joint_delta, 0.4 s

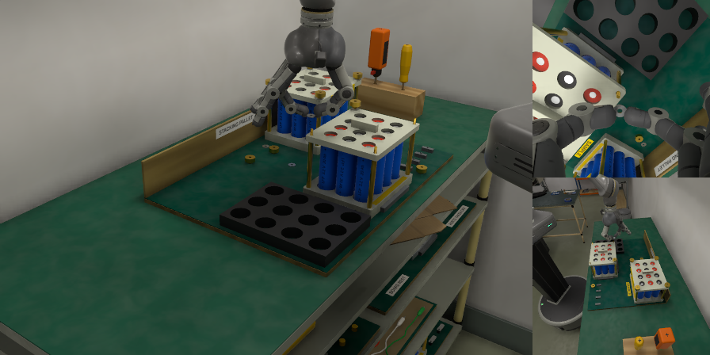R joints -71 52 -66 109 39 69 -99, 538 204 189, 1 1 -100, 51 86 1, 8, tips 0 -18 158, 30 101 173, 0 13 160, -30 107 171. Torso joints 838. Base. Camera -393 843 623, 77 -45 -45, -50 -87 2

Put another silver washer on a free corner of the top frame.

R492498499507497501508492t500502498i500500500m500495498r500504497 B500500500
